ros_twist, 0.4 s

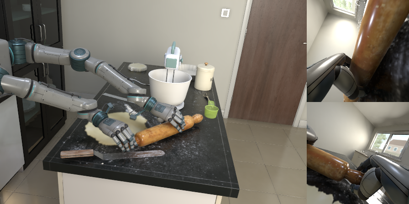R 744 117 34, 59 12 -80, 78 -33 52, 27, tips 15 24 121, 23 66 123, 5 65 122, -13 61 119, -28 63 108. L 838 338 31, 48 45 -76, -87 37 -33, 50, tips 19 -10 123, 21 -74 123, 4 -76 124, -12 -76 120, -28 -68 108. Camera 1179 -669 616, -38 83 -41, 89 44 8

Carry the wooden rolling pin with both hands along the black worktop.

right_twist: {linear: {x: 0.002, y: -0.001, z: -0.009}, angular: {x: 0.00, y: 0.00, z: 0.00}}
right_gripper: {position: 0.012}
right_thumb: {thumb_x: 0.000, thumb_y: 0.000, thumb_z: 0.000}
right_index: {index_x: 0.000, index_y: 0.000, index_z: 0.000}
right_middle: {middle_x: 0.000, middle_y: 0.000, middle_z: 0.000}
right_ring: {ring_x: 0.000, ring_y: 0.000, ring_z: 0.000}
right_little: {little_x: 0.000, little_y: 0.000, little_z: 0.000}
left_twist: {linear: {x: 0.000, y: 0.001, z: -0.009}, angular: {x: 0.00, y: 0.00, z: 0.00}}
left_gripper: {position: 0.036}
left_thumb: {thumb_x: -0.006, thumb_y: 0.019, thumb_z: 0.010}
left_index: {index_x: 0.002, index_y: -0.012, index_z: 0.003}
left_middle: {middle_x: 0.002, middle_y: -0.005, middle_z: 0.002}
left_ring: {ring_x: 0.000, ring_y: 0.000, ring_z: 0.000}
left_little: {little_x: 0.000, little_y: 0.000, little_z: 0.000}
